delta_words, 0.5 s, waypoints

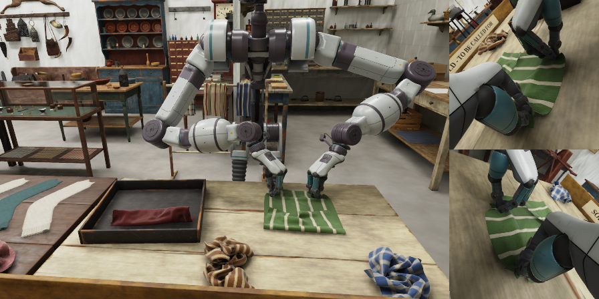R 185 581 1043, 2 100 -1, 63 -2 -78, 0, tips 21 49 154, 29 60 154, 6 61 155. L 348 583 1020, -1 100 -2, 78 3 62, 0, tips 22 -55 150, 30 -68 154, 6 -63 151. Base. Camera 1402, -1 36 93, 100 2 0

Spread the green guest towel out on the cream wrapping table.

R right 1 up 3 near 3 tipaway 1 open 1t503527489i500484494m501491495 L up 4 near 4 tipaway 1 open 1t502488495i499513495m500502500 B500500500
